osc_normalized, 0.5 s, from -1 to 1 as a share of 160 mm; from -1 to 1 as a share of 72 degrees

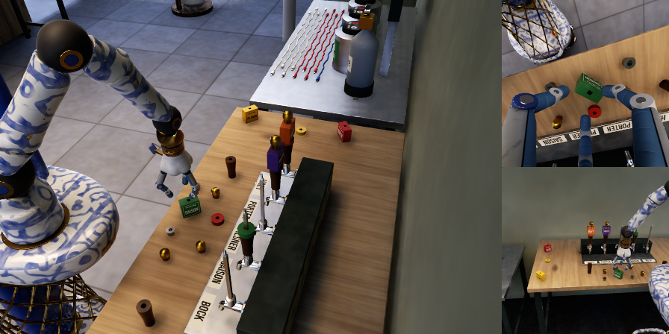R 305 292 103, 0 1 -100, 72 69 1, 57, tips 0 -36 146, 31 18 147, -32 18 147. Base. Camera 816 -451 941, -28 70 -66, 94 33 -4

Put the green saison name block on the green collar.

[0.005, -0.011, -0.293, 0.004, -0.004, 0.001, 0.28, 0.000, 0.010, 0.000, -0.015, -0.007, -0.002, 0.009, -0.007, -0.001, 0.000, 0.000, 0.000]
